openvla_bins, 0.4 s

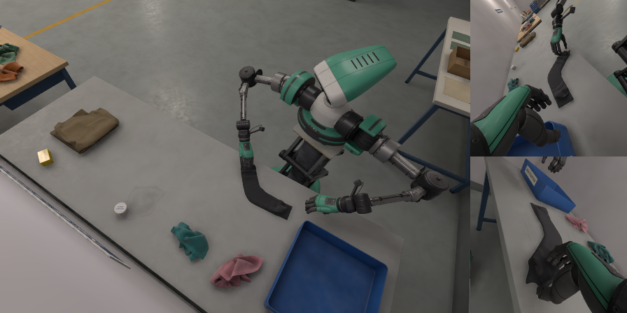R 73 37 1355, -3 67 74, 19 73 -66, 54, tips 15 12 124, 21 81 125, 4 81 125, -13 82 122, -27 84 110. L 365 232 1063, -6 57 82, 90 38 -20, 52, tips 15 -13 124, 21 -81 125, 4 -81 125, -13 -81 121, -27 -83 109. Base. Camera 1161, 5 -57 -82

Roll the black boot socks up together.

130 134 137 128 128 128 144 128 128 128 128 128 128 128 128 128 128 128 128 128 128 128 128 128 128 128 128 128 138 128 128 128 128 128 128 128 128 128 128 128 128 128 128 128 128 128 128
